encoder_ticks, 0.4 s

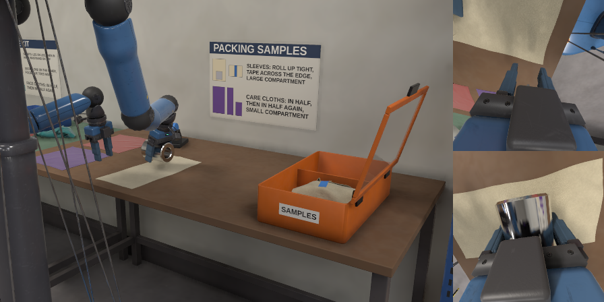R joints -23 22 71 16 -85 -65, 531 46 53, 1 30 -95, 100 -4 0, 84. L joints -20 -18 125 -3 -99 -72, 335 134 88, 14 0 -99, -99 3 -14, 44. Torso joints 766. Base. Camera -782 -1145 560, 81 53 -27, 55 -84 0
1781,2295,2859,2228,1079,1313,84,1817,1842,3468,2014,918,1227,44,766,0,0,2048

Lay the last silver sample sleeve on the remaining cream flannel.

1774,2300,2795,2229,1138,1302,74,1814,1840,3470,2013,919,1230,44,766,0,0,2048
